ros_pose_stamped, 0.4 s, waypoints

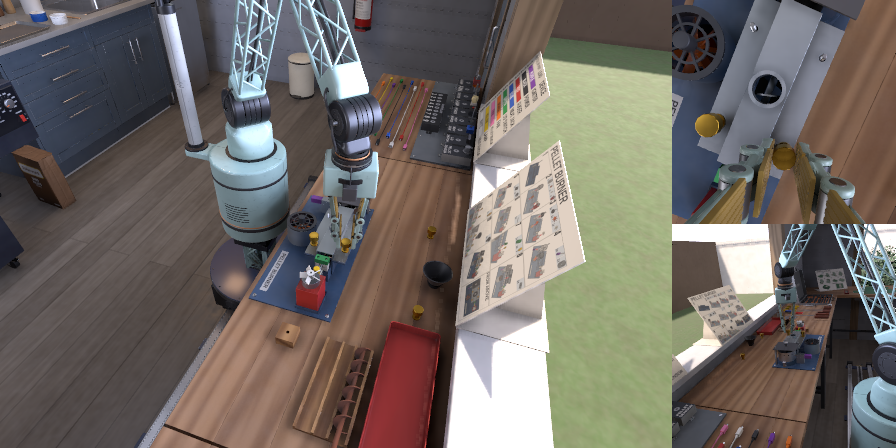R -428 -514 114, 0 0 -100, 26 -97 0, 24. Base. Camera -1151 -692 823, 72 21 -66, 30 -95 3
pose: {position: {x: -0.4282, y: -0.5137, z: 0.1136}, orientation: {x: 0.992, y: 0.129, z: 0.001, w: 0.001}}
gripper: {position: 0.0242}
base: {forward: 0.0000, left: 0.0000, turn_left: 0.000}

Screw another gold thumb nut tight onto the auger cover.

pose: {position: {x: -0.4283, y: -0.5133, z: 0.1106}, orientation: {x: 0.992, y: 0.124, z: 0.000, w: 0.000}}
gripper: {position: 0.0005}
base: {forward: -0.0005, left: 0.0000, turn_left: 0.000}
